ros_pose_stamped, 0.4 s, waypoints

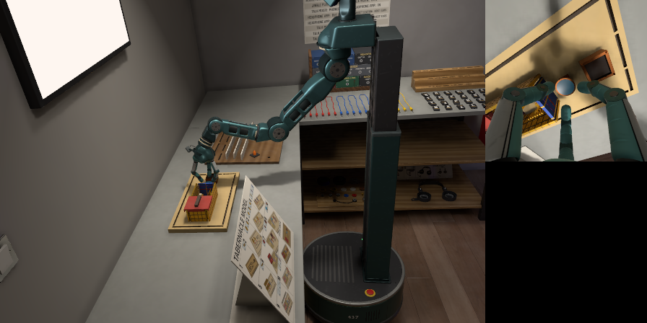R 627 165 84, 0 0 -100, -83 -56 -1, 44, tips 0 -30 152, 26 15 153, -26 15 152. Base. Camera 107 1624 992, 21 -85 -48, -98 -17 -11
pose: {position: {x: 0.6267, y: 0.1646, z: 0.0841}, orientation: {x: -0.882, y: 0.471, z: -0.001, w: 0.003}}
gripper: {position: 0.0437}
thumb: {thumb_x: 0.0000, thumb_y: -0.0300, thumb_z: 0.1523}
index: {index_x: 0.0259, index_y: 0.0150, index_z: 0.1529}
middle: {middle_x: -0.0265, middle_y: 0.0153, middle_z: 0.1525}
base: {forward: 0.0000, left: 0.0000, turn_left: 0.000}

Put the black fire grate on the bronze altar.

pose: {position: {x: 0.6069, y: 0.1178, z: 0.1012}, orientation: {x: -0.878, y: 0.479, z: -0.009, w: 0.000}}
gripper: {position: 0.0297}
thumb: {thumb_x: 0.0000, thumb_y: -0.0228, thumb_z: 0.1522}
index: {index_x: 0.0190, index_y: 0.0106, index_z: 0.1519}
middle: {middle_x: -0.0204, middle_y: 0.0116, middle_z: 0.1516}
